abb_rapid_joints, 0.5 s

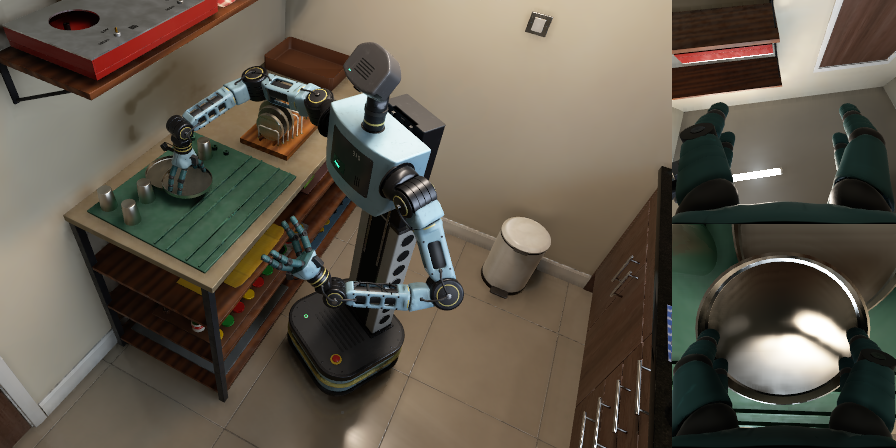R joints 70 74 -84 85 -95 76 -22, 463 -466 908, 0 -1 -100, -84 -54 0, 112, tips 19 -74 127, 19 72 128, -19 72 128, -19 -74 128. L joints -11 44 -21 120 16 45 -66, 421 128 1147, 46 -60 66, 78 62 2, 112, tips 19 66 131, 19 -66 131, -19 -66 131, -19 66 131. Torso joints 746. Base. Camera 861 893 2128, -44 -54 -72, -83 55 10
T_ROB_R: MoveAbsJ [69.9,74.4,-83.8,85.4,-95.0,76.4,-21.5], vmax, fine, tool0;
T_ROB_R: g_MoveTo 111.7;
T_ROB_R: Set_thumb [18.7,-73.7,127.1];
T_ROB_R: Set_index [18.6,72.0,127.8];
T_ROB_R: Set_middle [-18.6,71.7,128.3];
T_ROB_R: Set_ring [-18.6,-73.8,127.8];
T_ROB_L: MoveAbsJ [-10.5,44.0,-21.0,119.6,15.7,45.1,-65.8], vmax, fine, tool0;
T_ROB_L: g_MoveTo 111.7;
T_ROB_L: Set_thumb [18.6,66.1,131.1];
T_ROB_L: Set_index [18.6,-66.1,131.0];
T_ROB_L: Set_middle [-18.6,-66.1,131.0];
T_ROB_L: Set_ring [-18.6,66.1,131.0];
Set_torso [746.2];
Set_base [0.0,0.0,0.0];

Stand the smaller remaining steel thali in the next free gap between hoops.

T_ROB_R: MoveAbsJ [70.6,69.5,-85.1,106.3,-100.2,79.2,7.5], vmax, fine, tool0;
T_ROB_R: Set_thumb [19.2,-80.6,123.4];
T_ROB_R: Set_index [18.6,82.8,121.7];
T_ROB_R: Set_middle [-18.6,78.8,124.5];
T_ROB_R: Set_ring [-18.6,-77.4,125.5];
T_ROB_L: MoveAbsJ [-10.6,44.0,-20.9,119.7,15.8,45.1,-65.8], vmax, fine, tool0;
T_ROB_L: Set_thumb [18.6,66.1,131.0];
T_ROB_L: Set_index [18.6,-66.2,131.0];
T_ROB_L: Set_middle [-18.6,-66.2,131.0];
T_ROB_L: Set_ring [-18.6,66.2,131.0];
Set_base [-0.1,0.0,0.0];
